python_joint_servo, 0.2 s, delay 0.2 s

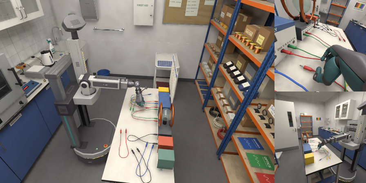R joints -3 85 50 -43 -75 118, 654 -98 41, 41 -6 -91, -16 -99 0, 9, tips 18 28 104, 18 67 105, 6 36 87, -8 31 78, -18 32 70. Torso joints 611. Base. Camera 650 -1371 1152, -4 81 -59, 100 6 1
arm.servo_j([-0.050, 1.488, 0.050, -0.744, -1.314, 2.062])
arm.gripper.move(0.009)
arm.move_thumb(0.018, 0.028, 0.104)
arm.move_index(0.018, 0.067, 0.105)
arm.move_middle(0.006, 0.036, 0.087)
arm.move_ring(-0.008, 0.031, 0.078)
arm.move_little(-0.018, 0.032, 0.070)
torso.move(0.611)
base.move(0.000, 0.000, 0.000)

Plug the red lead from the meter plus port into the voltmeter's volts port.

arm.servo_j([-0.049, 1.479, 0.055, -0.744, -1.295, 2.071])
arm.gripper.move(0.008)
arm.move_middle(0.006, 0.036, 0.086)
arm.move_ring(-0.008, 0.032, 0.077)
arm.move_little(-0.018, 0.032, 0.071)
